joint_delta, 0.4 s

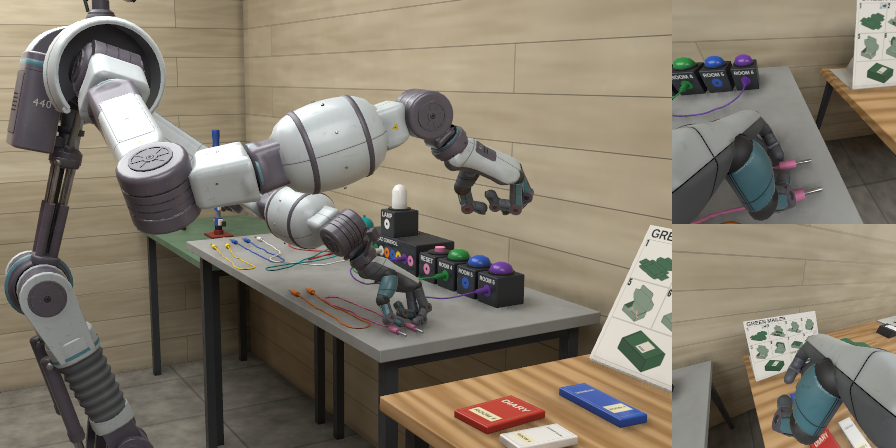R joints -5 66 36 93 70 -61 38, 582 -754 302, 31 36 -88, 76 -65 0, 10, tips 24 37 133, 26 80 135, 9 54 92. L joints 66 -10 -88 69 21 -62 108, 600 -441 5, -8 -48 -87, -98 -12 16, 10, tips 24 -36 133, 26 -80 135, 9 -54 93. Torso joints 539. Base. Camera -358 -1964 553, 45 88 -17, 89 -46 -1

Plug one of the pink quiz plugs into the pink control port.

R501501499499501500500499t500500500i499500500m500500500 L498499498493496505502496t500497500i500504500m500500500 B500500500
